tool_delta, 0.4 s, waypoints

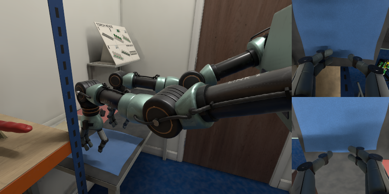R -120 404 697, -1 100 0, -94 -1 35, 36, tips 0 -27 146, 12 26 147, -12 26 147. L -191 404 516, 0 100 -1, 94 -1 -35, 36, tips 0 27 146, 12 -26 147, -12 -26 147. Base. Camera 1216, 1 34 94, 100 -3 0

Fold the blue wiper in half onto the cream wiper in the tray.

R504500545499501500500t500500500i500500500m500500500 L496499544503500501500t500500500i500500500m500500500 B500500500
